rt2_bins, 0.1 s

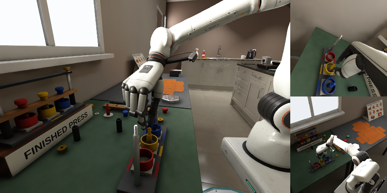R 519 51 113, 1 8 -100, 54 84 8, 6, tips 21 47 176, 22 87 178, 9 62 104, -14 57 91, -30 55 84. Base. Camera 509 453 337, 4 -94 -33, -100 -4 0

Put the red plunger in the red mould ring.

0 138 116 131 126 128 124 244 128 128 128 128 128 128 128 128 128 128 128 128 128 128 128 128 128 128
